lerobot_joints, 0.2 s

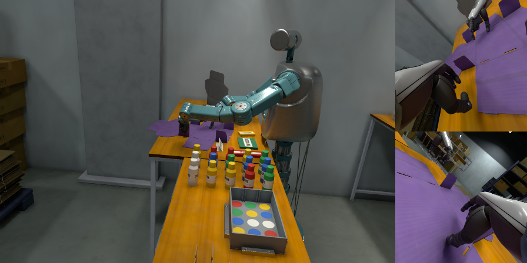R joints 40 25 -61 100 13 -46 36, 510 -13 32, 28 18 -94, 78 52 33, 50, tips 15 2 124, 15 92 125, 6 44 74. L joints 57 44 -53 63 101 -60 -62, 567 284 57, 6 -11 -99, -47 87 -12, 16, tips 17 -25 106, 17 -68 107, 6 -43 74. Torso joints 377. Base. Camera 131 1799 658, 21 -91 -34, -97 -25 6
{"right_j1.pos": 39.6, "right_j2.pos": 24.9, "right_j3.pos": -60.7, "right_j4.pos": 99.7, "right_j5.pos": 13.2, "right_j6.pos": -46.5, "right_j7.pos": 35.7, "right_grip.pos": 52, "right_thumb_x.pos": 15.0, "right_thumb_y.pos": 2.5, "right_thumb_z.pos": 124.2, "right_index_x.pos": 14.9, "right_index_y.pos": 91.5, "right_index_z.pos": 125.4, "right_middle_x.pos": 6.3, "right_middle_y.pos": 43.7, "right_middle_z.pos": 73.9, "left_j1.pos": 57.4, "left_j2.pos": 44.0, "left_j3.pos": -53.3, "left_j4.pos": 62.9, "left_j5.pos": 101.1, "left_j6.pos": -60.2, "left_j7.pos": -62.0, "left_grip.pos": 16, "left_thumb_x.pos": 17.2, "left_thumb_y.pos": -25.1, "left_thumb_z.pos": 106.5, "left_index_x.pos": 17.2, "left_index_y.pos": -68.3, "left_index_z.pos": 107.5, "left_middle_x.pos": 6.3, "left_middle_y.pos": -43.5, "left_middle_z.pos": 74.1, "t1.pos": 377.0, "forward.pos": 0.0, "left.pos": 0.0, "turn_left.pos": 0.0}

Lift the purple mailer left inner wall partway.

{"right_j1.pos": 38.2, "right_j2.pos": 24.6, "right_j3.pos": -60.6, "right_j4.pos": 98.6, "right_j5.pos": 11.3, "right_j6.pos": -44.6, "right_j7.pos": 36.3, "right_grip.pos": 54, "right_thumb_x.pos": 18.9, "right_thumb_y.pos": 0.4, "right_thumb_z.pos": 124.3, "right_index_x.pos": 15.3, "right_index_y.pos": 91.3, "right_index_z.pos": 125.5, "right_middle_x.pos": 5.7, "right_middle_y.pos": 43.8, "right_middle_z.pos": 74.2, "left_j1.pos": 55.1, "left_j2.pos": 42.8, "left_j3.pos": -51.1, "left_j4.pos": 54.2, "left_j5.pos": 103.6, "left_j6.pos": -61.6, "left_j7.pos": -71.7, "left_grip.pos": 17, "left_thumb_x.pos": 16.7, "left_thumb_y.pos": -25.4, "left_thumb_z.pos": 106.5, "left_index_x.pos": 17.2, "left_index_y.pos": -68.3, "left_index_z.pos": 107.4, "left_middle_x.pos": 6.0, "left_middle_y.pos": -43.6, "left_middle_z.pos": 74.7, "t1.pos": 376.5, "forward.pos": 0.0, "left.pos": 0.0, "turn_left.pos": 0.0}
